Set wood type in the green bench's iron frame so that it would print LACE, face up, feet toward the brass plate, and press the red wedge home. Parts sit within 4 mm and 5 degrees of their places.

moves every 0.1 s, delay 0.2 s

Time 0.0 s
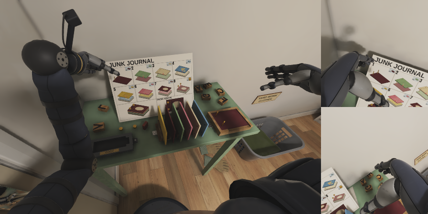C548 R593564338434556550559497581096t515488623i521606624m504606625r487607622l472604602e613610257 L453565357556567549569495428096t515512623i521394624m504394625r487393622l472396602e439604281 E482548

hold
R500498500 L500498500
R500492500e500493500 L500493500e500493500
R500485500e499485500 L500485500e500485499
R500478499e500479500 L500478499e500479500
R499474499e503476502 L499474499e500476502
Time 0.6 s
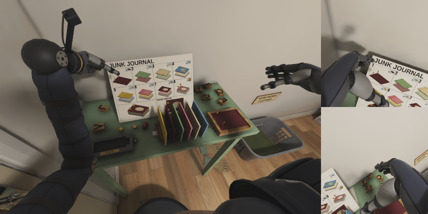C548 R593564338434556550559497581096t515488623i521606624m504606625r487607622l472604602e614610257 L453564357556567549569495428096t515512623i521394624m504394625r487393622l472396602e439604281 E482548

R500474500e503475502 L500474500e500476503
R500476500e502477501 L500477500e500477501
R500479500e500479500 L500479500e500479500
R500480500e499480500 L500479500e500479500
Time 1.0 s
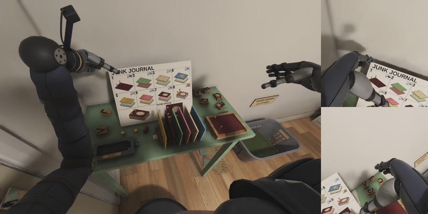C548 R593562338434556550559497581096t515488623i521606624m504606625r487607622l472604602e615609258 L453563357556567549569495428096t515512623i521394624m504394625r487393622l472396602e439603282 E482548

R500480500e499480499 L500480500e500480499
R500478500e500479500 L500478500e500479500
R500479500e500479500 L500479500e500479500
R500479500e500480500 L500479500e500480500
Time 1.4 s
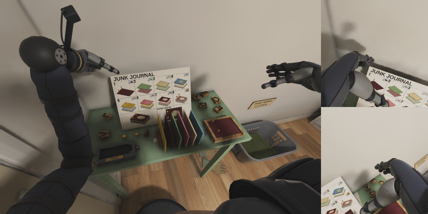C548 R593562338434556550558497581096t515488623i521606624m504606625r487607622l472604602e615609258 L453563357556567549569495428096t515512623i521394624m504394625r487393622l472396602e439603282 E482548

R499481499e499481499 L500481499e500481499
R499485499e496484496 L499485499e500484496
R500493500e496491496 L499493500e500491496
R500498500
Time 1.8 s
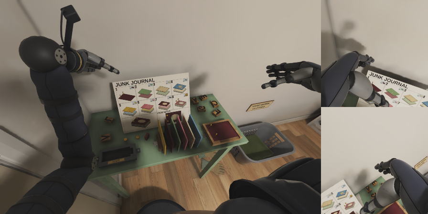C548 R593563338434556550559497581096t515488623i521606624m504606625r487607622l472604602e614610258 L453564357556567549569495428096t515512623i521394624m504394625r487393622l472396602e439604281 E482548

hold
hold
hold
L500499499
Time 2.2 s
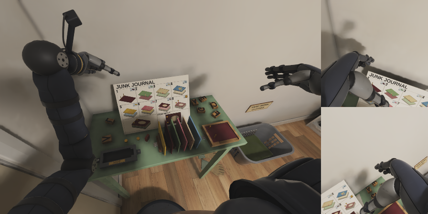C548 R593564338434556550559497581096t515488623i521606624m504606625r487607622l472604602e613610257 L452565357556567549569495428096t515512623i521394624m504394625r487393622l472396602e439605281 E482548

B500500497
B500500491
B500500481
B500500472
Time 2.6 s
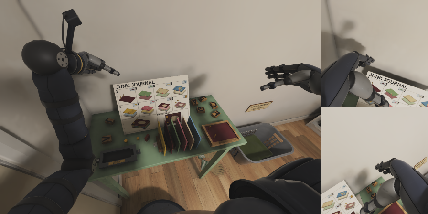C548 R593564338434556550559497581096t515488623i521606624m504606625r487607622l472604602e614610257 L453565357556567549569495428096t515512623i521394624m504394625r487393622l472396602e439604281 E482548

R502500499 L502499500 B500500464
B500500456
L501500500 B500500448
L501500500 B500500442
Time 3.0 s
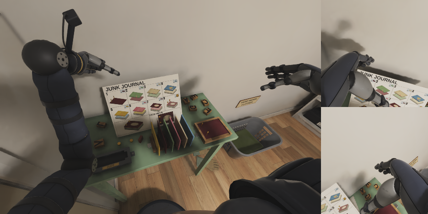C548 R593564338434556550558497581096t515488623i521606624m504606625r487607622l472604602e614610257 L453565357556567549569495428096t515512623i521394624m504394625r487393622l472396602e439604281 E482548

R501500499 B500500436
B500500430
B500500425
B500500422
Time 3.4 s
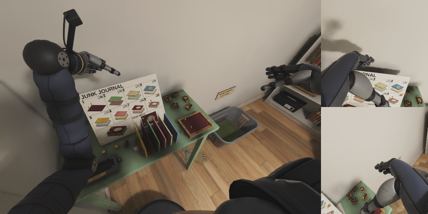C548 R593564338434556550559497581096t515488623i521606624m504606625r487607622l472604602e614611257 L453565357556567549569495428096t515512623i521394624m504394625r487393622l472396602e439604281 E482548

B500500419
B500500417
B500500416
B500500416
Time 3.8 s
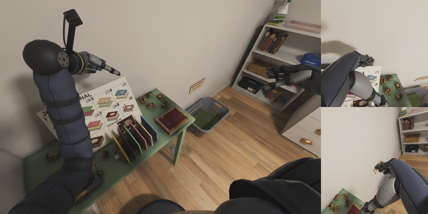C548 R593564338434556550558497581096t515488623i521606624m504606625r487607622l472604602e613611257 L453565357556567549569495428096t515512623i521394624m504394625r487393622l472396602e439604281 E482548

B500500417
B500500419
B500500422
B500500426
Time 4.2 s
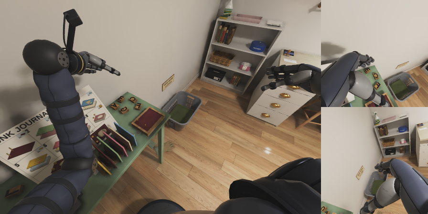C548 R593564338434556550558497581096t515488623i521606624m504606625r487607622l472604602e613611257 L453565357556567549569495428096t515512623i521394624m504394625r487393622l472396602e439604281 E482548

B500500431
B500500436
B500500442
B500500449
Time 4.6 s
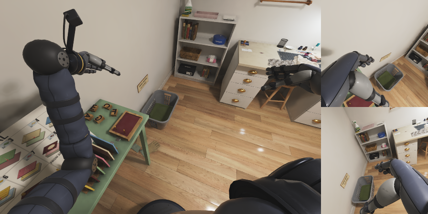C548 R593564338434555550558497581096t515488623i521606624m504606625r487607622l472604602e613611257 L453565357556567549569495428096t515512623i521394624m504394625r487393622l472396602e439604281 E482548

B500500457
B500500465
R498499501 B500500473
L498500500 B500500482
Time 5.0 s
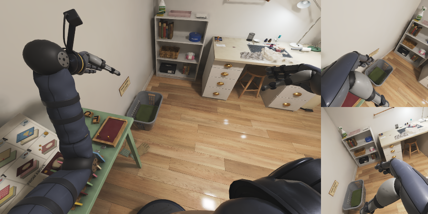C548 R593564338434555550559497581096t515488623i521606624m504606625r487607622l472604602e613611257 L453565357556567549569495428096t515512623i521394624m504394625r487393622l472396602e439604281 E482548

R498500501 L497500499 B500500491
B504500498
B516500500
B531500501
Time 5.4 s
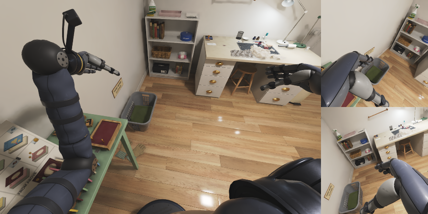C547 R593564339434555550559497581096t515488623i521606624m504606625r487607622l472604602e613611258 L452564357556567549569495428096t515512623i521394624m504394625r487393622l472396602e439604282 E482548

B545500501
B554500501
B558500500
B556500500
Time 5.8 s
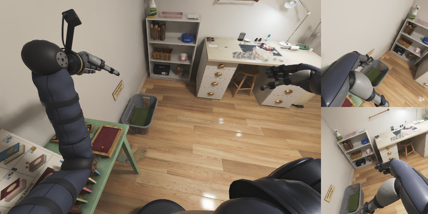C547 R593564338434555550559497581096t515488623i521606624m504606625r487607622l472604602e613611258 L452565357556567549569495428096t515512623i521394624m504394625r487393622l472396602e439604281 E482548

L501498497 B550500500
B539500500
B526500500
hold
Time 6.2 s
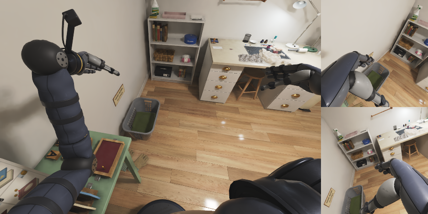C548 R593564338434556550558497581096t515488623i521606624m504606625r487607622l472604602e614610256 L453565357556567549569494428096t515512623i521394624m504394625r487393622l472396602e439604280 E482548

B502500504
B499500512
B499500522
B499500531
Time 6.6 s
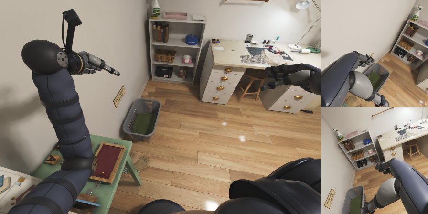C547 R593564339434555550559497581096t515488623i521606624m504606625r487607622l472604602e613611258 L452564357556567549569495428096t515512623i521394624m504394625r487393622l472396602e439604282 E482548

R497500504 L497502503 B500500539
L497501501 B500500546
R499499499 B500500552
B500500559
